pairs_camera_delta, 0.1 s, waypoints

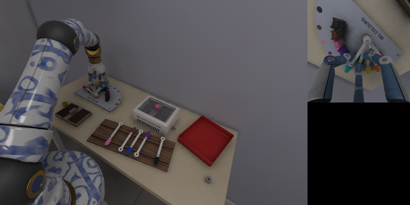R -308 -97 875, -7 75 66, -93 -29 23, 24, tips 0 -20 146, 17 10 146, -17 10 146. Base. Camera 1323, 9 -77 -64

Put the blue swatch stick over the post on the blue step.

position x=+7 y=-21 z=-26 rotation rx=-0.7 ry=+5.4 rz=+4.5 grip=-6 thumb thumb_x=+0 thumb_y=+2 thumb_z=-1 index index_x=-2 index_y=-1 index_z=+0 middle middle_x=+2 middle_y=-1 middle_z=+0 | base forward=+0 left=+0 turn_left=+0.0
